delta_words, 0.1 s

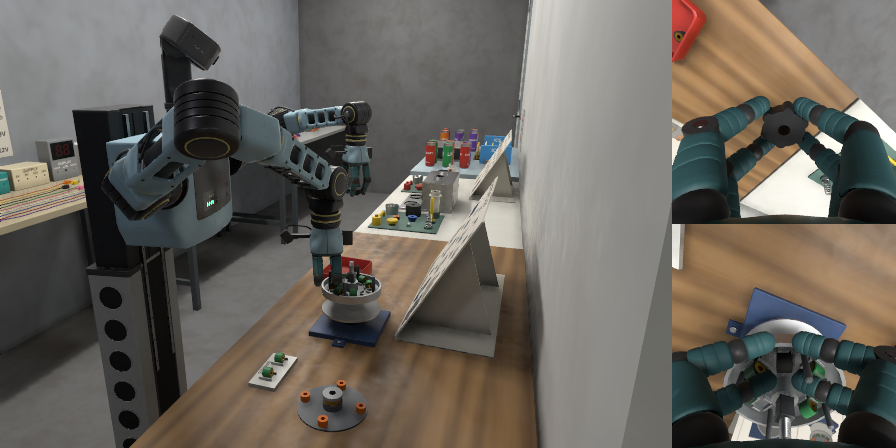R -20 424 935, 0 100 0, -7 0 100, 11, tips 19 -14 109, 19 14 109, -19 14 109, -19 -14 109. L 57 334 1420, 0 100 0, -34 0 94, 19, tips 18 15 129, 19 -20 131, -19 -15 129, -19 20 131. Base. Camera 517, 0 30 96, 100 0 0

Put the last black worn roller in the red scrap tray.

R down 2 tipaway 0 open 1t500501500i500500500m500500500r500500500 L right 0 close 15t500499499i501507498m501502499r500491497 B500500500
